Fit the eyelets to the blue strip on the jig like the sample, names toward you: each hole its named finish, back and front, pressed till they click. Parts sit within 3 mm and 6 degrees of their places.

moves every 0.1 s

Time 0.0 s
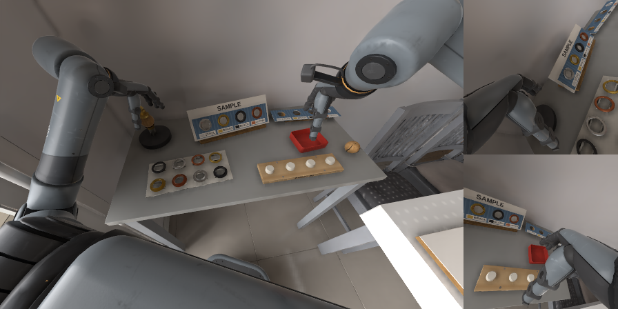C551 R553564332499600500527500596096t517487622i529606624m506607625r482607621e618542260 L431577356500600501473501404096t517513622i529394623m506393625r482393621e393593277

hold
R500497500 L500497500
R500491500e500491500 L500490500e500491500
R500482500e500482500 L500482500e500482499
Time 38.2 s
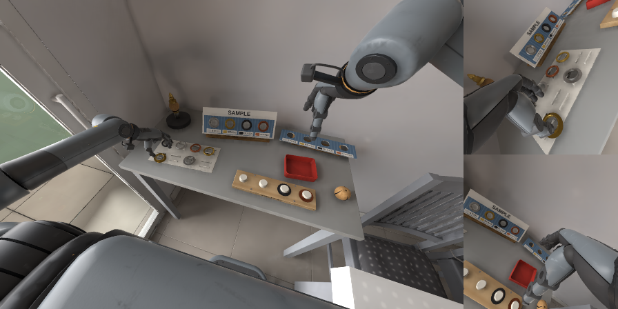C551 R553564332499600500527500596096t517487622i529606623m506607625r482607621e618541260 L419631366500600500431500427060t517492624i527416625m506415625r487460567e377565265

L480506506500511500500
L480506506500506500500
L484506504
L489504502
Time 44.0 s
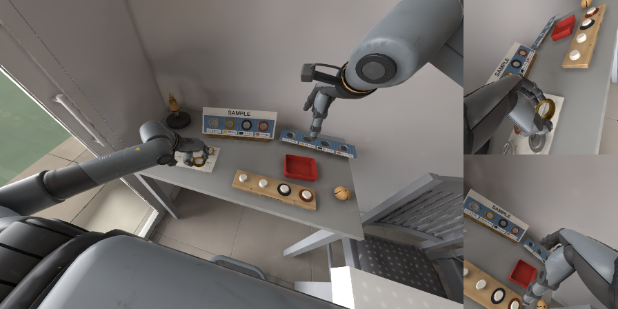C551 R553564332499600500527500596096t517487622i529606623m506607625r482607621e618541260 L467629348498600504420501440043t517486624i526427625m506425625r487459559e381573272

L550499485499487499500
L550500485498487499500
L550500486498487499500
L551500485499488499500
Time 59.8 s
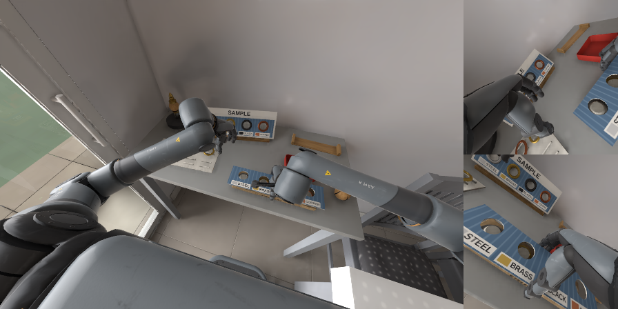C551 R541634322501600502530498595087t517495623i528597625m506598624r483598621e614576257 L494610353500600500443500418059t516491624i527416625m506415625r487460566e404592293

R500500500
hold
R500501500
R501504500
R501508500
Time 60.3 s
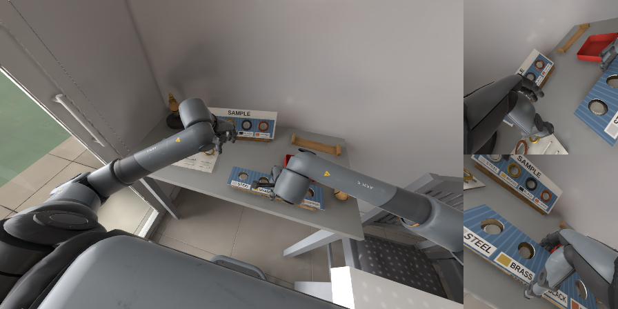C551 R541636322501600501530498595087t517495623i528597625m506598624r483598621e614576257 L494610353500600500443500418059t516491624i527416625m506415625r487460566e404592293

R501510501500501500500
R501510501
R501508500
R500507500t500505501i500497500
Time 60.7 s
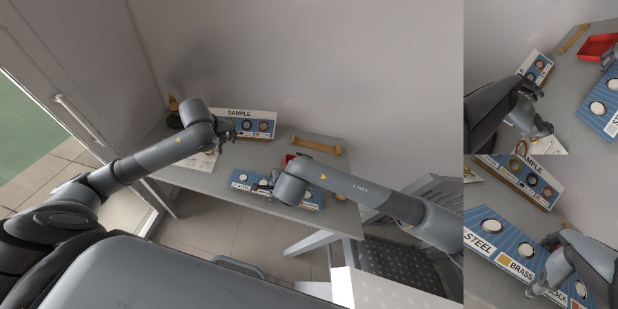C551 R542640322501600501530498595087t517495623i528597625m506598624r483598621e613578257 L494610353500600500443500418059t516491624i527416625m506415625r487460566e404592293

R500505500t500502500i500499500m500499500r500499500
Rt500499500i500501500m500501500r500501500
Rt500499500i500502500m500502500r500502500
Rt500498500i500502500m500503500r500503500
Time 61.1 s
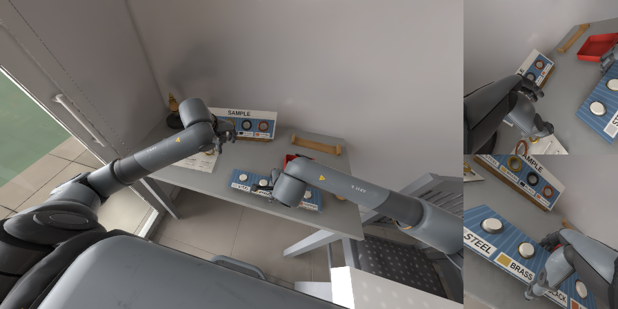C551 R542641322501600502530498595090t517493623i528599624m506599624r483599621e613579257 L494610353500600500443500418059t516491624i527416625m506415625r487460566e404592293

Rt500498500i500502500m500503500r500503500
Rt500495499i500505500m500506500r499506500
Rt500495499i501506499m500506500r499506500
hold
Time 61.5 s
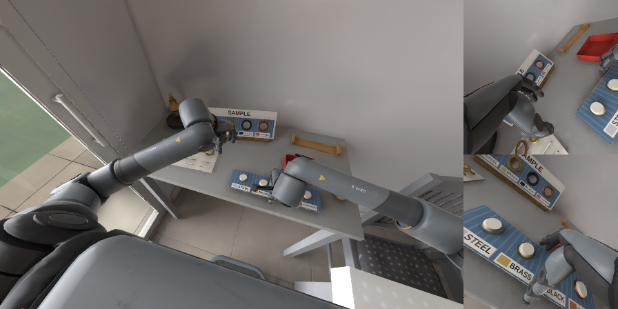C551 R542641322501600501530498595096t517487622i529606624m506606624r482606621e613579257 L494610353500600500443500418059t516491624i527416625m506415625r487460566e404592293

R500499500
R500494500
R501486500
R504473500
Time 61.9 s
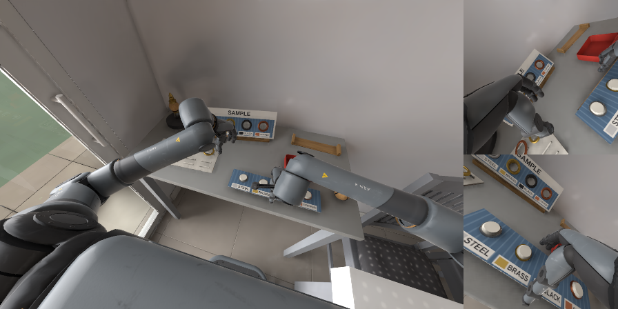C551 R542637322501600501531498595096t517487622i529607623m506607624r482607621e614577257 L494610353500600500443500418059t516491624i527416625m506415625r487460566e404592293

R509463499
R522462499e516476486
R535465499e521471474
R542468499499500501500e522466467
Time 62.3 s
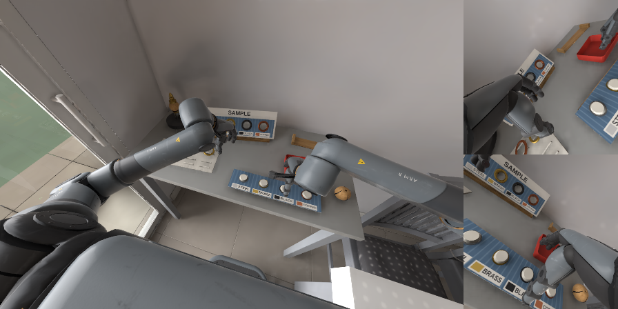C551 R553620322501600502530498595096t517487622i529606623m506607624r482607621e620567251 L494610353500600500443500418059t516491624i527416625m506415625r487460566e404592293

R545469500e519463464
R545470500499500500500e515463463
R545471500499500500500e511464462 L499500500
R545473499 L495502502500498500500
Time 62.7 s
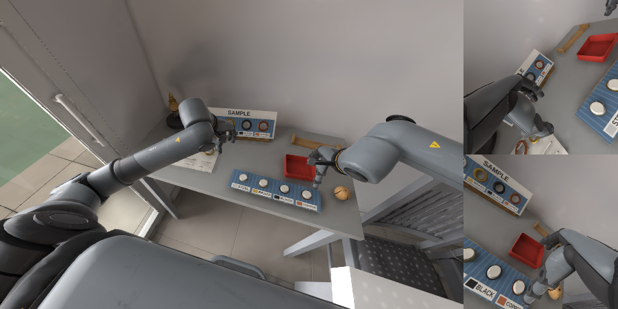C551 R573607322500600501530499595096t517487622i529606623m506607624r482607621e627551235 L494610353500600500444500417059t516491624i527416625m506415625r487460566e404592293

R547475499499500500500 L490504506500497500500
R548477500 L481509512500494500500
R549477501 L472512517500491500500
R549479500 L464515522501488500500
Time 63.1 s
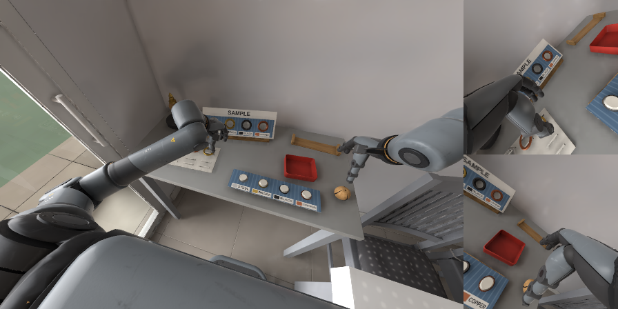C551 R595597322501600500530500596096t517487622i529606623m506607624r482607621e626536220 L484614359500600500453500412059t516491624i527416625m506415625r487460566e401592290

R549481500500500501500 L459518525501487500500
R550482500 L458519525500487500500
R550482500 L459520525500487501500
R547484500 L461522525500488501500e493498492
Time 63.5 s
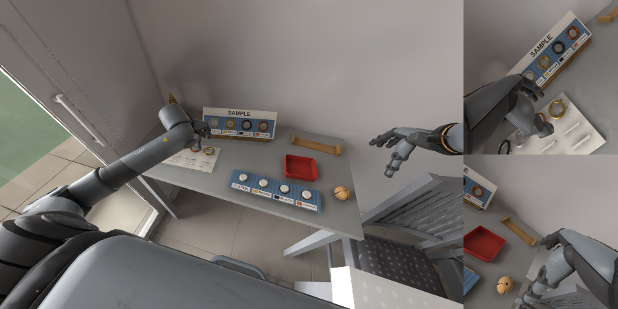C551 R616589321500600500529500596096t517487622i529606623m506607624r482607621e623527211 L466623370500600500471500404059t516491624i527416625m506415625r487460566e397592284

R541486500 L462523524500491500500
R530490500 L464522521501495500500
R518494499 L469521518
R508497499 L479516513
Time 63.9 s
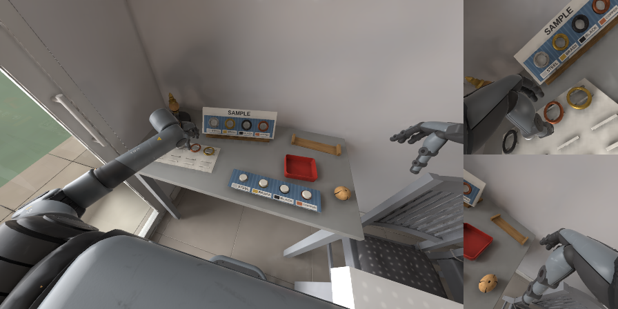C551 R628585321500600500529500596096t517487622i529606623m506607624r482607621e622525210 L452632379500600500477500403059t516491624i527416625m506415625r487460566e395591281

L487510507
L494505503
hold
hold
hold
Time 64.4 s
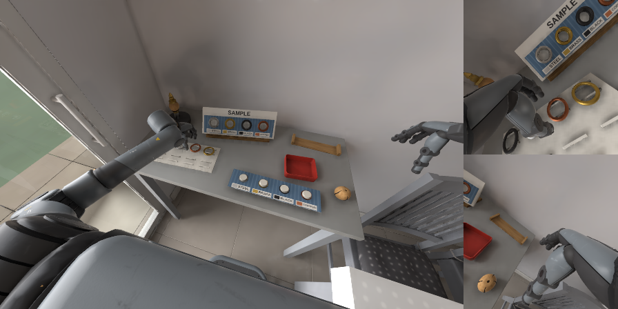C551 R628585321500600500530500596096t517487622i529606623m506607624r482607621e622525210 L449634380500600500477500403059t516491624i527416625m506415625r487460566e394591280

hold
L504501499
L508503499500501500500
L512507498500502500500
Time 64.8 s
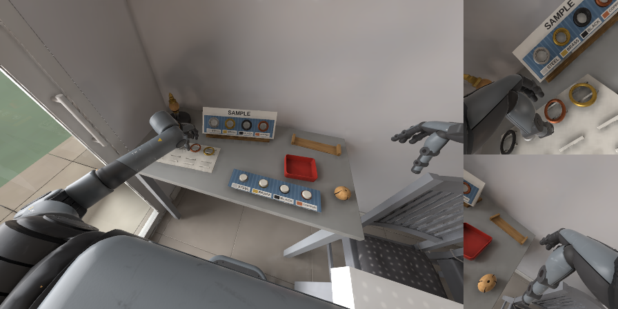C551 R628585321500600500530500596096t517487622i529606623m506607624r482607621e622525210 L452635380500600500476500403059t516491624i527416625m506415625r487460566e395592281

L513510497500502500500
L509512497
L504511499
L502510500
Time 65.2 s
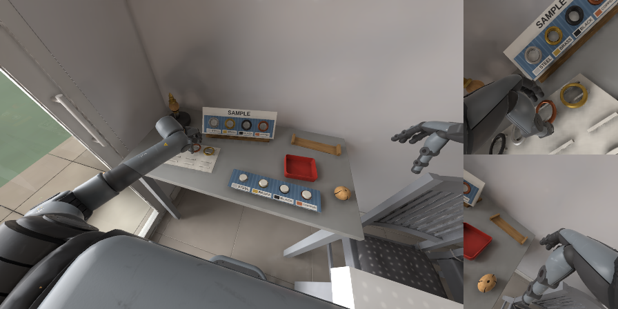C551 R628585321500600500530500596096t517487622i529606623m506607624r482607621e622525210 L455640379500600500475500403059t516491624i527416625m506415625r487460566e397595281

L501509500t500498500i500501500m500503500
L500505500500499500500t500495500i500504500m500505500
L499501500500498500500m500505500
L499499500500498500500t500496500i500504500m500505500
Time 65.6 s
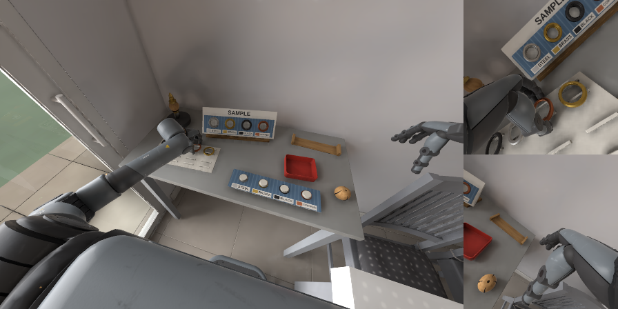C551 R628585321500600500530500596096t517487622i529606623m506607624r482607621e622525210 L455642379500600500477500403052t517487624i527419625m506420625r487460566e398596281

L500500499500498500500t500496500i500505500m500505500
L500500500500498500500t500501500i500505500m500499500
L500500500i500502500m500499500
Lt501496499m500502499
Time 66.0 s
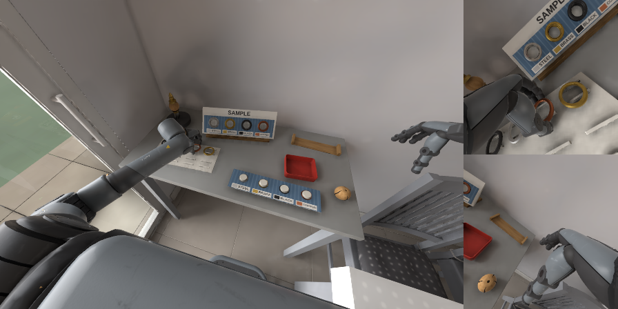C551 R628585321500600500530500596096t517487622i529606623m506607624r482607621e622525210 L455642379500600500479500402051t516489624i526422625m506420625r487460566e398596281

Lt501492499i500502499m500504499r500500497
L500499500
L500494500i500504500m500504500r500500497
L502487499i500504500r500500497
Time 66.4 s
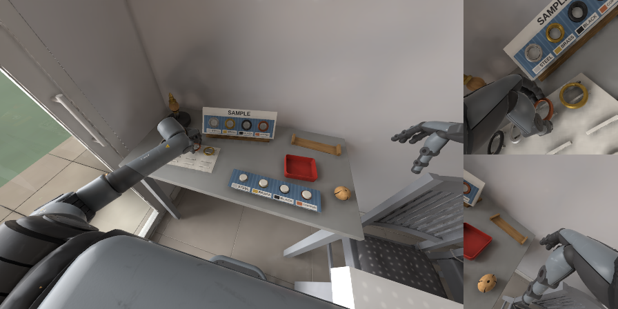C551 R628585321500600500530500596096t517487622i529606623m506607624r482607621e622525210 L455640379500600500479500402049t517487623i526422625m506421625r487460563e398596281

L511482494t500494500r500500497
L523481488r500500497
L535485481
L543490477
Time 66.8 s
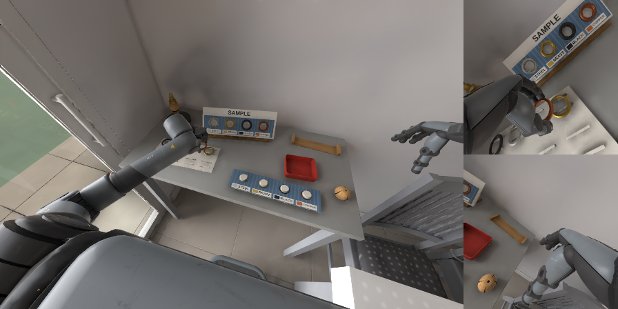C551 R628585321500600500530500596096t517487622i529606623m506607624r482607621e622525210 L467633373500600500479500402049t517487624i526422625m506422625r487460560e400597282

L546493475r500499499
L547494475e518510510
L546495475499503500500
L546496476500505500500
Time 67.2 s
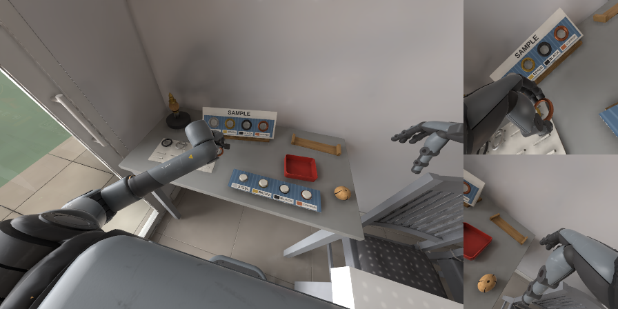C551 R628585321500600500530500596096t517487622i529606623m506607624r482607621e622525210 L487631362500600500476500403049t516487624i526422625m506422625r487459559e407601286

L547498475500507500500
L547499475499509500500
L547499475499509500500
L546500475500509499500
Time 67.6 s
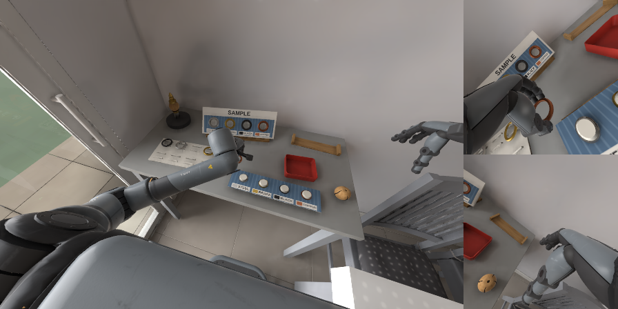C551 R628585321500600500530500596096t517487622i529606623m506607624r482607621e622525210 L507630351500600500465500406049t516487624i526422625m506422625r487459559e418605290

L546500475500509499500e525505510
L546500475500509500500e527503511
L546500475500509500500
L546500475500508500500
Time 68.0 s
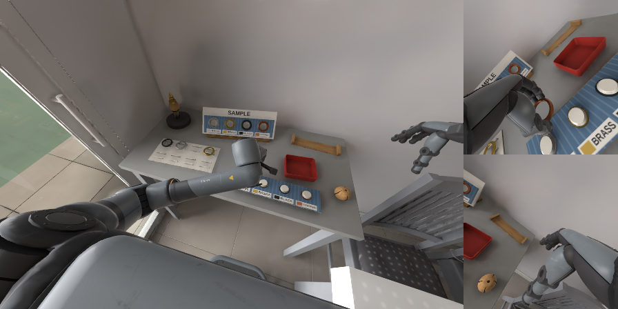C551 R628585321500600500530500596096t517487622i529606623m506607624r482607621e622525210 L528630340499600500452500412049t516487624i526422625m506422625r487459559e430608294

L546500475500508499500
L546501475500508499500
L546502476500506500500
L546503475500503500500e538499503
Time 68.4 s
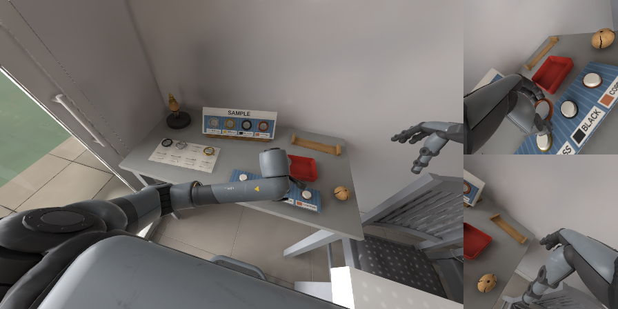C551 R628585321500600500530500596096t517487622i529606623m506607624r482607621e622525210 L548631329499600500444500417049t516487624i526422625m506422625r487459559e446609296

L547504475e539496503
L546504475e537490508
L542504477e535489506
L536504481e532492499
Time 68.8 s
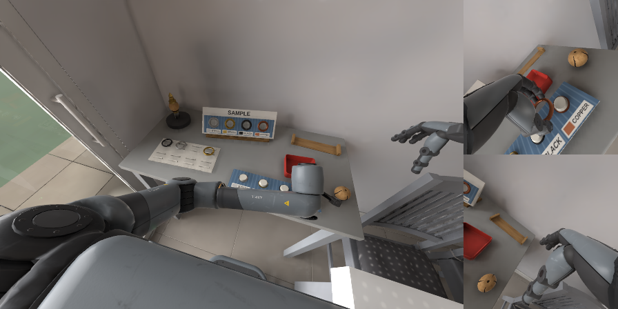C551 R628585321500600500530500596096t517487622i529606623m506607624r482607621e622525210 L567633318499600500444500417049t516487624i526422625m506422625r487459559e463605298

L526503486
L516502491
L507500496
hold
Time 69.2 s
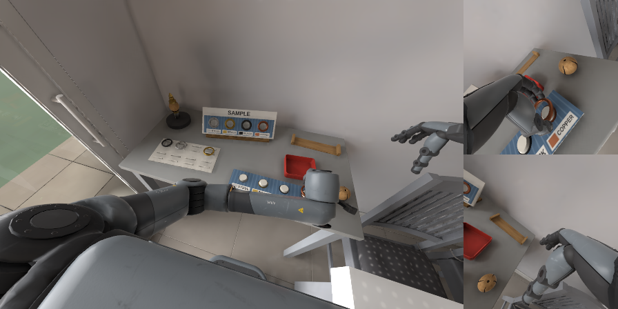C551 R628585321500600500530500596096t517487622i529606623m506607624r482607621e622525210 L573634315499600500444500417049t516487624i526422625m506422625r487459559e470604297

hold
hold
hold
hold
L500504499
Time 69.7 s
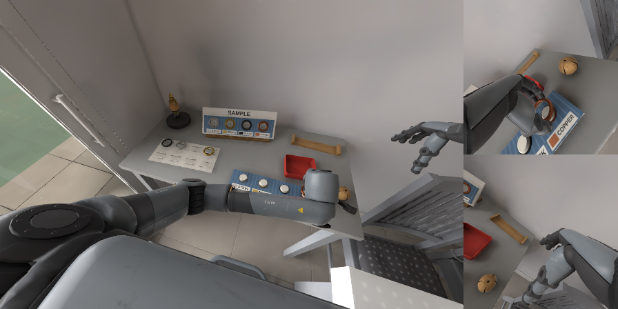C551 R628585321500600500530500596096t517487622i529606623m506607624r482607621e622525210 L573634315500600500444500417049t516487624i526422625m506422625r487459559e470604297

L500508498t500495500i500502500m500503499
L500509498t500498500i500501500m500501500
L500508499t500501500i500499500m500499500
L500505499t500501500m500498500
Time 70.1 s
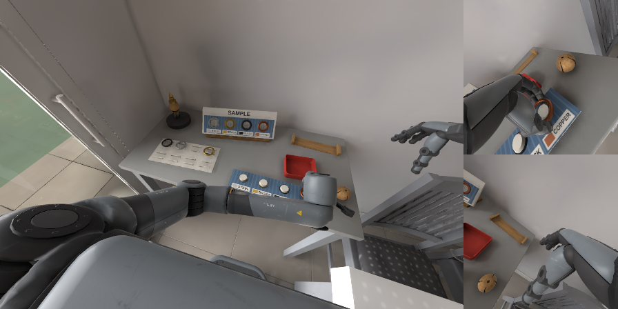C551 R628585321500600500530500596096t517487622i529606623m506607624r482607621e622525210 L574637315500600500444500417050t516488624i526422625m506421625r487459559e470605296

L500502500t500502500i500498500m500498500
Lt500502500i500497500m500497500
Lt500503500i500496500m500497500
Lt500501500i500496500m500497500
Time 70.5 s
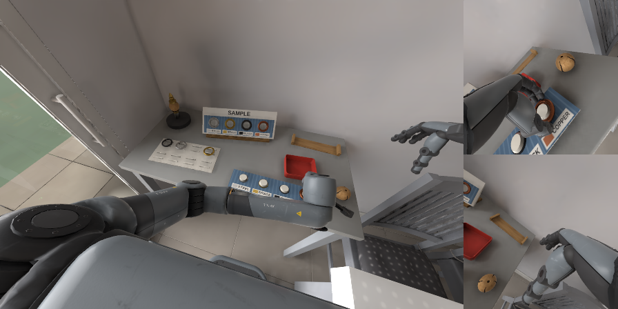C551 R628585321500600500530500596096t517487622i529606623m506607624r482607621e622525210 L574638314500600500444500417055t516490624i527419625m506418625r487459559e470605296

hold
Lt501498500i500500499m500501500r500501505
L499496500t501493500i499507500m500507500r500501508
L498490501t500488500i499512500m500512500
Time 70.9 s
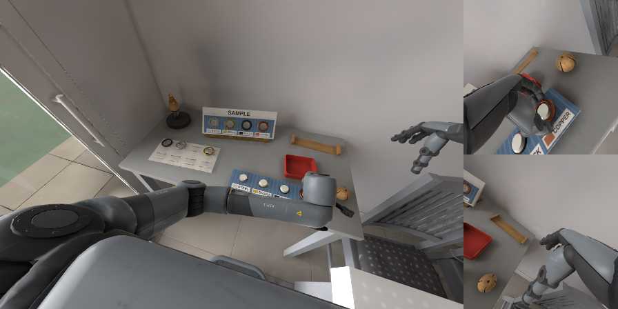C551 R628585321500600500530500596096t517487622i529606623m506607624r482607621e622525210 L573637314500600500444500417049t517487624i526421625m506421625r487460565e470605296

L499489501t500494499i500503500m500503499r500500503
L500493500t500501500i500501500m500501500
Lt500498500i500503500m500503500
L500501500
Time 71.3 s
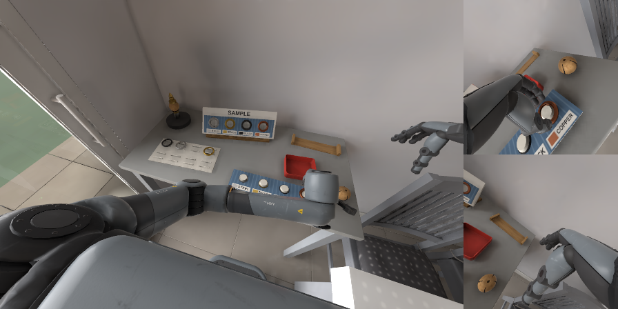C551 R628585321500600500530500596096t517487622i529606623m506607624r482607621e622525210 L573634315500600500444500417039t517482624i526426625m506427625r487460567e470605296

L500502500t500495500
L500503500t501490499i500505499m500505499r500500499
Lt501500500i500501500m500501500r500500501
Lt500501500i500499500m500499500r500500501
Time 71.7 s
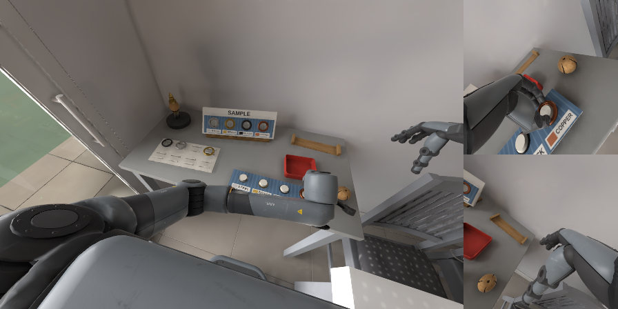C551 R628585321500600500530500596096t517487622i529606623m506607624r482607621e622525210 L573635315500600500444500417030t517476623i526430624m506430624r487460567e470605296

Lt499502500
Li500499500
Lr500500499
L499502499
L498504499
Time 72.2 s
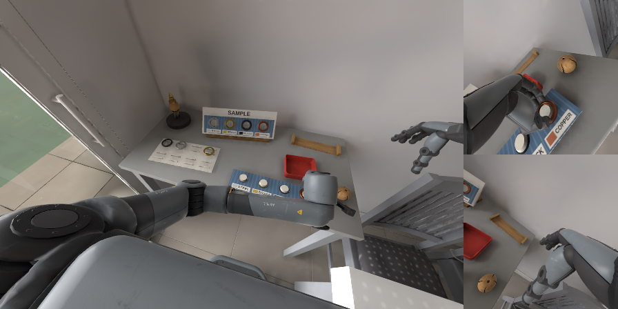C551 R628585321500600500530500596096t517487622i529606623m506607624r482607621e622525210 L573636315500600500444500417032t517477623i526429625m506429624r487460567e470605296

L498509499
L499514499
L499519499
L499524499t501501500i500499500m500498502
